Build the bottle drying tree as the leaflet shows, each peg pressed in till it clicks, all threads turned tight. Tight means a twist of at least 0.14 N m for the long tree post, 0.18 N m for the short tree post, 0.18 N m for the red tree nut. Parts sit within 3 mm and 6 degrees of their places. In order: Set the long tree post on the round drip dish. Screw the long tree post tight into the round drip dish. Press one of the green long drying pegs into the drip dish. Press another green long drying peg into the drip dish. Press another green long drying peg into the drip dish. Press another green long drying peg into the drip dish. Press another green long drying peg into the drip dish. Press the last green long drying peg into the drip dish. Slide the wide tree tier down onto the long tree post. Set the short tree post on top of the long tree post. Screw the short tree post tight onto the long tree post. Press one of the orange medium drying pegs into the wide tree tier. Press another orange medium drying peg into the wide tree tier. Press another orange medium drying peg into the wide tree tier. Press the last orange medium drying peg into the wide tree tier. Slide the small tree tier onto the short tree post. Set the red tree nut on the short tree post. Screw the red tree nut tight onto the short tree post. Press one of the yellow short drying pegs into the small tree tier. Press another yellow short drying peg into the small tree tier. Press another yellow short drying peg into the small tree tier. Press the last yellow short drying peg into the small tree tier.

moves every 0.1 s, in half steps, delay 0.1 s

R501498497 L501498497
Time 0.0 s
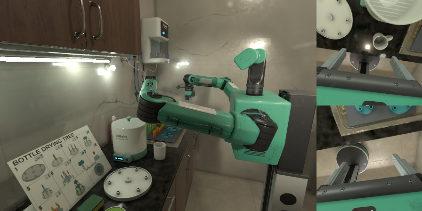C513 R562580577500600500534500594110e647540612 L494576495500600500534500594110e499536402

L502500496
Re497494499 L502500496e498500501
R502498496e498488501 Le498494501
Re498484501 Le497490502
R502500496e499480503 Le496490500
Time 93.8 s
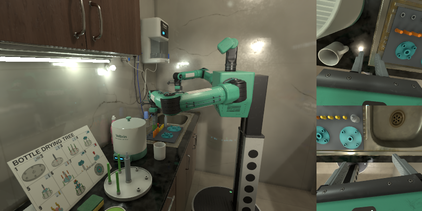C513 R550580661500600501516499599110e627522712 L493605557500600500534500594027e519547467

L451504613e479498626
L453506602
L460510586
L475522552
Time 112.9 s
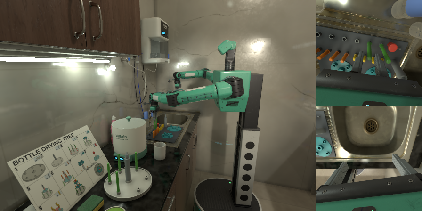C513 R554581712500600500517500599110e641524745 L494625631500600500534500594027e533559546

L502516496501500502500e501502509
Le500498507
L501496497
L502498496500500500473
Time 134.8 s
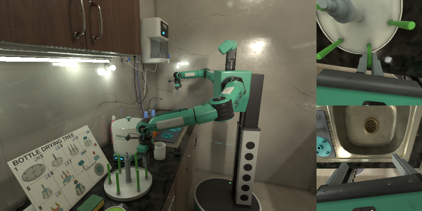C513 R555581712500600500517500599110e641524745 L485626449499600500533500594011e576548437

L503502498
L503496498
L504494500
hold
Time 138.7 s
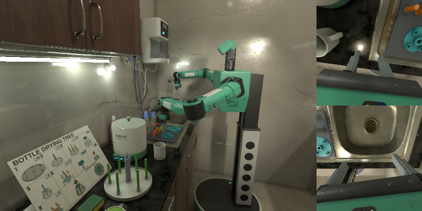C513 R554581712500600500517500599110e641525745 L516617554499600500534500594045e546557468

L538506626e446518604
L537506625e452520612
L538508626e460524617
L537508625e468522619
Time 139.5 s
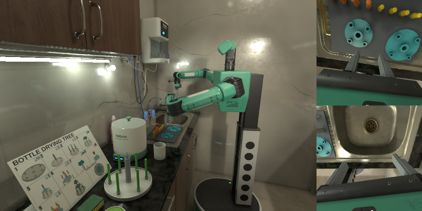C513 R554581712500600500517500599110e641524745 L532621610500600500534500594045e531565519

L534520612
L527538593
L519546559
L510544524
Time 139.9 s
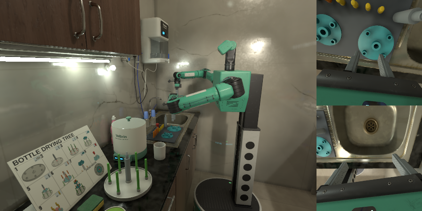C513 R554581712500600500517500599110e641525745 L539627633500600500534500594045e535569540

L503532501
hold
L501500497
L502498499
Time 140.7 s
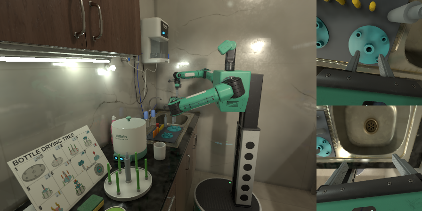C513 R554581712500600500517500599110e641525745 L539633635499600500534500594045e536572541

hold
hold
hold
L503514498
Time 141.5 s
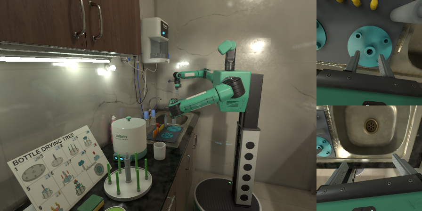C513 R554581712500600500517500599110e641525745 L539640634499600500534500594045e537576541

L502528499
L502514499
hold
hold
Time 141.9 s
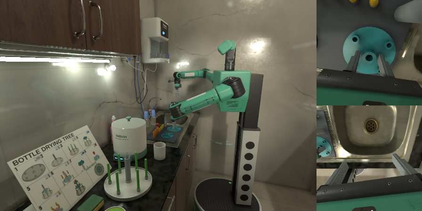C513 R554581712500600500517500599110e641525745 L539646635499600500534500594045e538577542

hold
L501498497500500500460
L501498497500500500460
L501498497500500500460
hold
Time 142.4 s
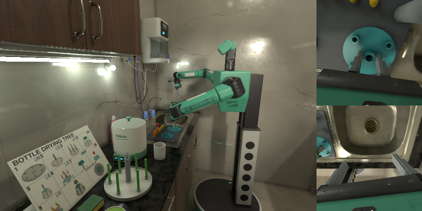C513 R554581712500600500517500599110e641525745 L539646635499600500534500594031e538577542

hold
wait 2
L501482497
L501466495
L501452483
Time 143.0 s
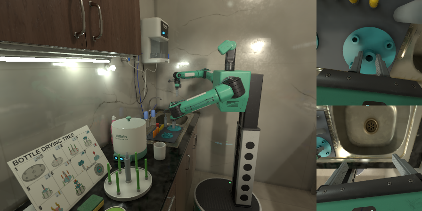C513 R554581712500600500517500599110e641525745 L539642634499600500534500594031e538576541

L500444465
L494444431e480472435
L489450399e480470403
L488454382e485472388
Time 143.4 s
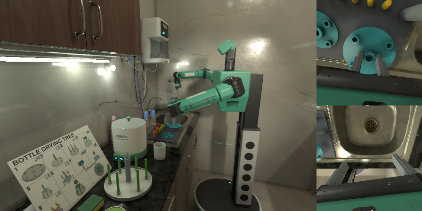C513 R554581712500600500517500599110e641524745 L538631621499600501534500594031e533570527

L490454378e493472383
L490452378e502470385
L490452378e510468383
L489452379e517466383
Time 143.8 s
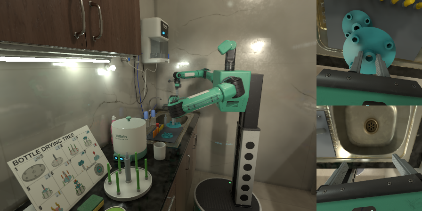C513 R554581712500600500517500599110e642524745 L535621595499600501534500594031e534564501

L486452378e525464385
L481452378e534462385
L480452379e541460389
L474452381
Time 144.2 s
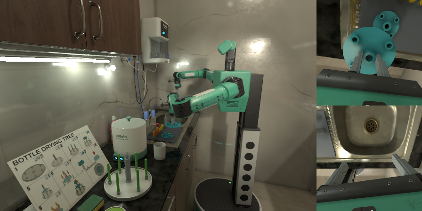C513 R554581712500600500517500599110e642524745 L531611569499600501534500594031e541556476

L469452381
L464452384
L460454386
L455452389
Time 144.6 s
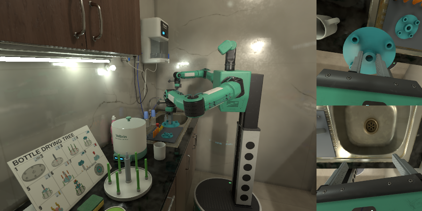C513 R554581712500600500517500599110e642525745 L522601545499600501534500594031e553548456

L452454391e555468440
L447454392e549466450
L444454394
L439454397
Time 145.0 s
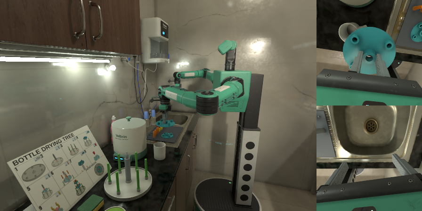C513 R554581712500600500517500599110e641525745 L511591521500600501534500594031e565542444

L434454400
L432456401
L430456402
L430454402
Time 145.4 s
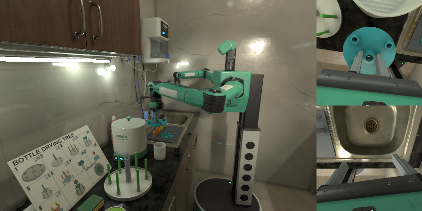C513 R554581712500600500517500599110e641525745 L495582499500600501534499594031e568539441

L431458404e490480506
L428466403
L427478401
L433516410
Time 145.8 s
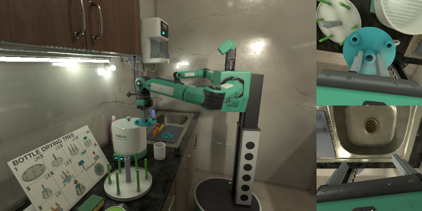C513 R554581712500600500517500599110e641525745 L480575478500600501534499594031e566536443

L442554423499502503500
L462582448
L481588472498500501500
L494572490
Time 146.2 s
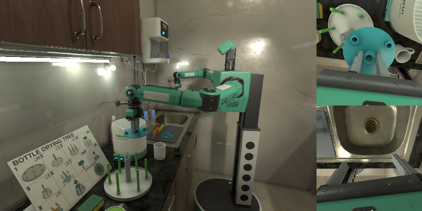C513 R554581711500600500517500599110e642525745 L471590466499600501535499594031e563541446

L500548500e494512506
L502524503
hold
hold
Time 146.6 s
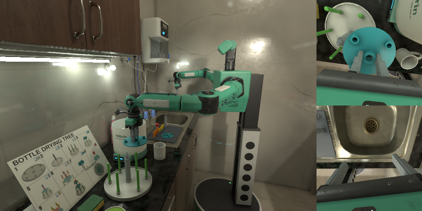C513 R554581712500600500517500599110e642524745 L470597466499600500535500594031e563542446

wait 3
L502496503
hold
L504498502
hold
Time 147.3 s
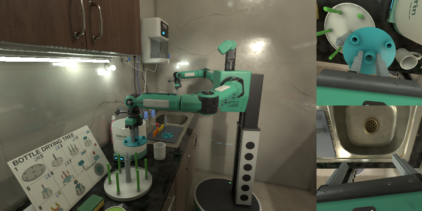C513 R554581712500600500517500599110e642524745 L470597466499600500535500594031e563542446

hold
L497498483
L489498465
L482500446
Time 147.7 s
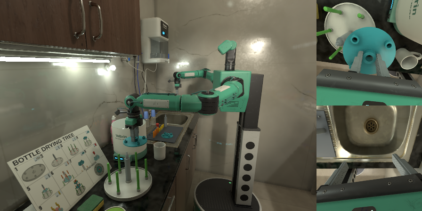C513 R554581712500600500517500599110e642524745 L469597464499600500535500594031e562543446

L477500434
L477500430
L478500436
L486508453
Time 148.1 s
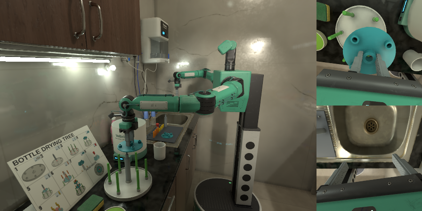C513 R554581711500600500517500599110e642524745 L464597450500600501535499594031e558543450

L493518472
L496524486
L500524496
L503514501
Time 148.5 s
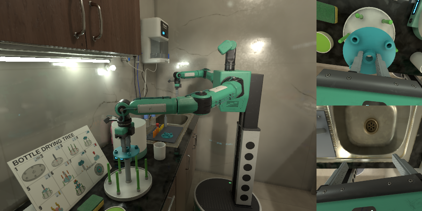C513 R554581712500600500517500599110e642525745 L462602444499600500535500594031e556545452

hold
hold
L504502502
L502506503
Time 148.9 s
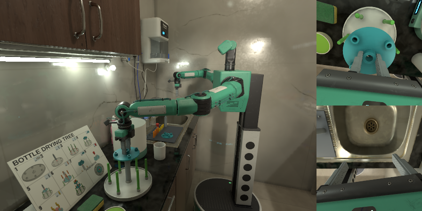C513 R554581712500600500517500599110e642524745 L462603444499600500535500594031e556545452

L502508503
L503506501
L503504501
hold
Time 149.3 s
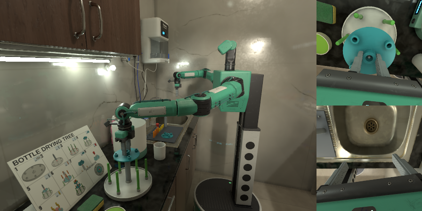C513 R554581712500600500517500599110e642524745 L462606444499600500535500594031e556546453

hold
hold
L503504501
L503512501e497500507
L503516501
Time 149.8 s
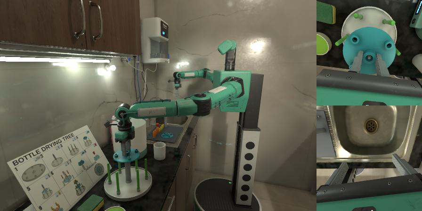C513 R554581712500600500517500599110e642524745 L462607445499600500535500594031e556546453

L503514501
L504508500
hold
L503498501
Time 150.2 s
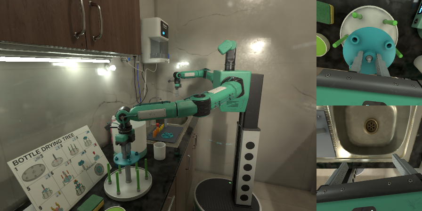C513 R554581712500600500517500599110e642524745 L462610444499600500535500594031e556547453

hold
L503498501500500500511
hold
hold
hold
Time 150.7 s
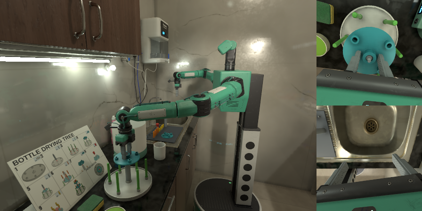C513 R554581712500600500517500599110e642524745 L462610445499600500535500594042e556547453

L503494501
L503472501
L505448504
L517442525
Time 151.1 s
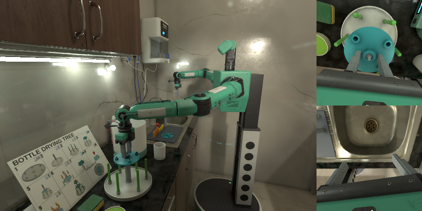C513 R554581711500600500517500599110e642524745 L462604445499600500535500594042e556545452

L531454552500500500503
L545476580
L558496605e535500470
L562506617e528496476
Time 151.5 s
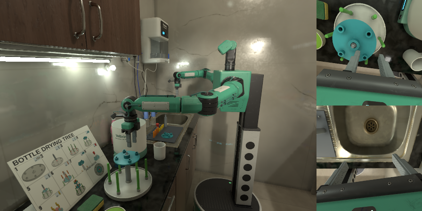C513 R554581712500600500517500599110e642524745 L471599461499600500535501594045e564543445

L563508618
L565508617
L564508616
L564508616
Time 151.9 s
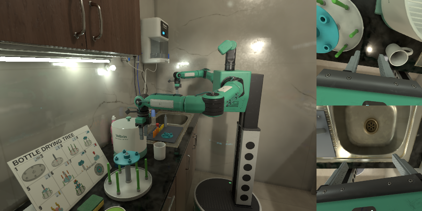C513 R554581712500600500517500599110e641524745 L484600486499600500534501594045e568544442

L563508618
L561508619e476506519
L559508619e469506526
L555506621e459510536
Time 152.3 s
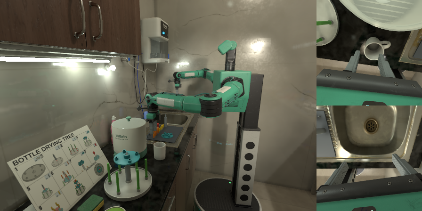C513 R554581712500600500517500599110e641525745 L497602511499600500534500594045e564545445

L553508620e452514545
L549508622e447516552
L545508622e442516562
L538508624
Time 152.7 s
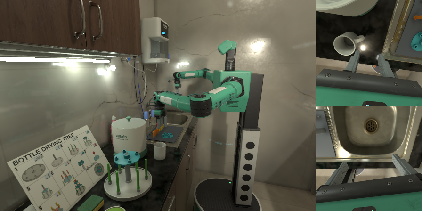C513 R554581712500600500517500599110e641524745 L508604538499600500534500594045e553548456

L534506624
L531506626
L528508625
L523508626500498500500e446514609
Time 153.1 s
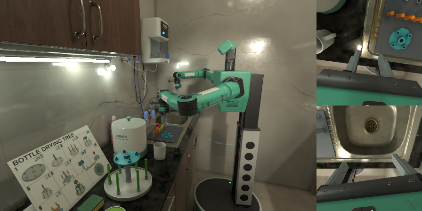C513 R554581712500600500517500599110e641525745 L514606565499600500534500594045e540553475

L519506626e452512615
L513506627e458508618
L510508627
L508506628
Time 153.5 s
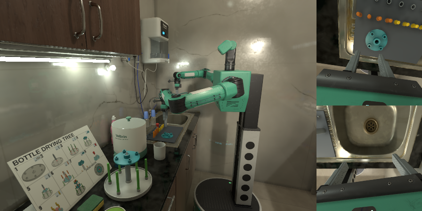C513 R554581712500600500517500599110e642525745 L517608594500600500533500594045e531555501

L507506626
L506506627
L506506627e501500627
L506506627e509496629
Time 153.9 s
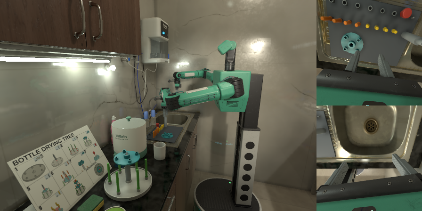C513 R554581712500600500517500599110e641524745 L519610622500600500533500594045e530556529

L504506625e519498630
L503506615e526496619
L503504598
L503502572
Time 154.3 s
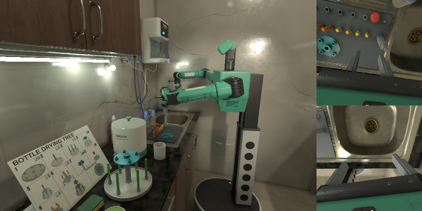C513 R554581712500600500517500599110e641524745 L520611648500600499533501594045e535555555

L501500546
L500500519
L499498503
hold
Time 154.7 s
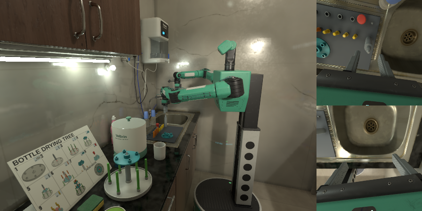C513 R554581712500600500517500599110e641524745 L520612654500600500534500594045e537555562

L501498497
hold
hold
L501498495
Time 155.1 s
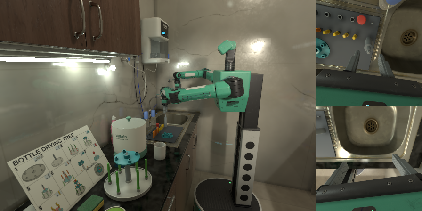C513 R554581712500600500517500599110e641524745 L520612654499600500534500594045e537555562

hold
hold
hold
hold
L502516496
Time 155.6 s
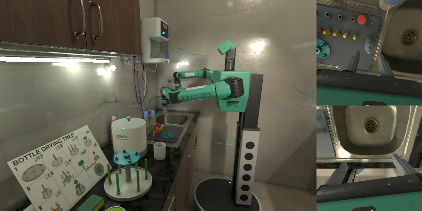C513 R554581712500600500517500599110e641524745 L520612654499600500534500594045e537555561

L502534496
L502548496
L503554498
L503558498
